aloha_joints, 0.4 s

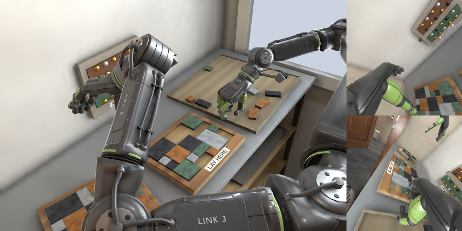R joints 78 68 -89 120 105 -41 -32, 393 -151 51, 5 18 -98, 29 94 18, 20, tips 17 22 106, 17 72 107, 7 43 74, -10 40 66, -21 39 59. L joints 95 49 -64 112 55 -104 44, 513 259 275, 14 30 -94, -99 0 -15, 96, tips 15 12 123, 21 -106 124, 4 -106 125, -13 -107 122, -28 -104 102. Torso joints 368. Base. Camera 45 570 701, 50 -60 -63, -80 -60 -5
[1.662, 0.857, -1.118, 1.949, 0.963, -1.814, 0.769, 1.00, 0.015, 0.012, 0.123, 0.021, -0.106, 0.124, 0.004, -0.106, 0.125, -0.013, -0.107, 0.122, -0.028, -0.104, 0.102, 1.365, 1.190, -1.549, 2.103, 1.824, -0.710, -0.553, 0.21, 0.017, 0.022, 0.106, 0.017, 0.072, 0.107, 0.007, 0.043, 0.074, -0.010, 0.040, 0.066, -0.021, 0.039, 0.059, 0.368, 0.000, 0.000, 0.000]

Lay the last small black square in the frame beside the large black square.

[1.662, 0.856, -1.119, 1.947, 0.962, -1.813, 0.768, 1.00, 0.015, 0.012, 0.123, 0.021, -0.106, 0.124, 0.004, -0.106, 0.125, -0.013, -0.107, 0.122, -0.028, -0.104, 0.102, 1.321, 1.477, -1.515, 2.132, 1.836, -0.698, -0.548, 0.21, 0.017, 0.022, 0.106, 0.016, 0.072, 0.107, 0.007, 0.043, 0.074, -0.010, 0.040, 0.066, -0.021, 0.039, 0.059, 0.368, 0.000, 0.000, 0.000]
